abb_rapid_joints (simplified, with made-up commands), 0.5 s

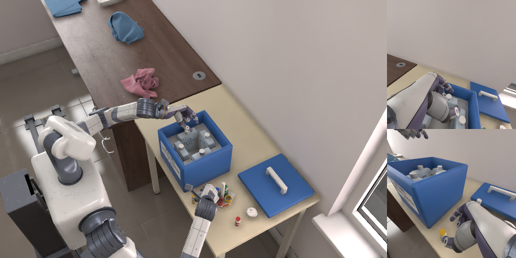R joints 21 31 -26 114 56 -70 29, 489 -73 94, -20 51 -84, 93 36 0, 25, tips 15 19 125, 15 74 126, 7 44 74, -10 40 66, -22 39 60. L joints 43 39 -30 125 33 -81 97, 580 131 290, 38 -66 -65, -87 -50 1, 20, tips 15 -22 124, 15 -71 125, 6 -43 74, -10 -41 66, -21 -39 59. Torso joints 636. Base. Camera 62 -807 1557, 31 56 -77, 87 -49 -1
T_ROB_R: MoveAbsJ [21.2,30.9,-26.1,113.9,56.0,-69.9,28.6], v10, fine, tool0;
T_ROB_R: g_MoveTo 24.8;
T_ROB_R: Set_thumb [14.8,19.3,124.5];
T_ROB_R: Set_index [14.9,74.4,125.9];
T_ROB_R: Set_middle [6.5,43.8,74.3];
T_ROB_R: Set_ring [-9.7,40.1,65.8];
T_ROB_R: Set_little [-21.5,39.2,59.6];
T_ROB_L: MoveAbsJ [43.4,38.7,-30.4,124.9,33.3,-81.2,97.1], v10, fine, tool0;
T_ROB_L: g_MoveTo 19.8;
T_ROB_L: Set_thumb [15.0,-22.3,124.3];
T_ROB_L: Set_index [15.3,-70.9,125.1];
T_ROB_L: Set_middle [6.3,-43.4,73.7];
T_ROB_L: Set_ring [-10.3,-40.6,65.7];
T_ROB_L: Set_little [-21.4,-38.8,59.5];
Set_torso [636.0];
Set_base [0.0,0.0,0.0];

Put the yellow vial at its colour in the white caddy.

T_ROB_R: MoveAbsJ [11.5,29.2,-22.0,111.5,59.0,-59.3,28.7], v80, fine, tool0;
T_ROB_R: g_MoveTo 25.0;
T_ROB_R: Set_thumb [14.9,19.1,124.5];
T_ROB_R: Set_index [14.9,74.3,125.9];
T_ROB_R: Set_middle [6.5,43.4,74.0];
T_ROB_R: Set_ring [-9.9,40.4,65.7];
T_ROB_R: Set_little [-21.3,39.2,59.8];
T_ROB_L: MoveAbsJ [43.4,38.6,-30.4,124.9,33.2,-81.3,97.2], v10, fine, tool0;
T_ROB_L: g_MoveTo 19.6;
T_ROB_L: Set_thumb [15.6,-22.6,124.2];
T_ROB_L: Set_index [15.2,-70.5,125.1];
T_ROB_L: Set_middle [6.2,-43.5,73.9];
T_ROB_L: Set_ring [-10.4,-40.6,65.2];
T_ROB_L: Set_little [-21.1,-39.4,58.9];
Set_base [0.0,-0.2,0.0];
